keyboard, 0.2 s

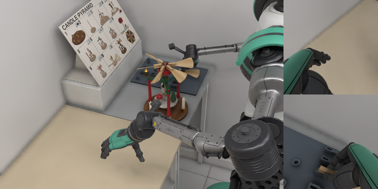R 161 1029 1480, -26 96 12, 40 -1 92, 0, tips 15 39 124, 16 59 125, 6 44 65, -9 41 57, -21 41 52. L -102 848 754, 1 100 0, 94 -1 -35, 96, tips 15 12 123, 21 -106 124, 4 -106 125, -13 -107 122, -28 -104 102. Base. Camera 1075, -3 62 78, 100 6 0

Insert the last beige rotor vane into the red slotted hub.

R> a2 r20 s4 q1 middle 0 1 -1 ring 0 1 -1 little 0 0 -1
